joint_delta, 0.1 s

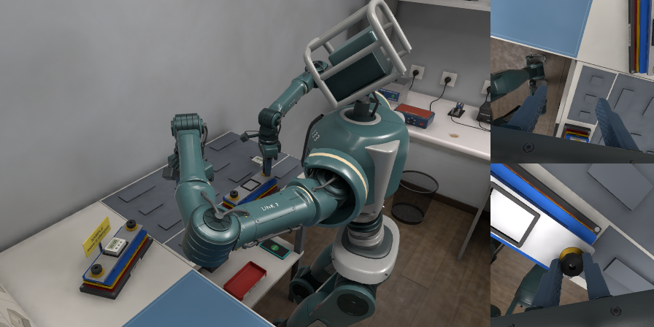R joints 99 50 -112 129 -95 75 43, 340 -175 83, 0 0 -100, 58 -82 0, 27. L joints 114 67 -95 120 -73 100 -48, 365 278 250, 0 0 -100, 98 -22 0, 63. Torso joints 421. Base. Camera -73 918 849, 35 -77 -54, -91 -42 2

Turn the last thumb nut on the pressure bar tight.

R494501505500493504787492 L499500499500499499500500 B500500500
